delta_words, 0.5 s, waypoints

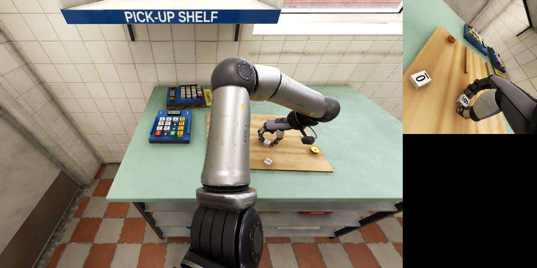R 247 431 399, 0 100 0, -82 0 57, 26, tips 13 20 105, 20 59 106, 6 58 106, -9 34 55. Base. Head -67 45. Camera 458, 0 70 71, 100 0 0

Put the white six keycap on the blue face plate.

R right 0 close 25t501515497i499490498m499491498r500500497
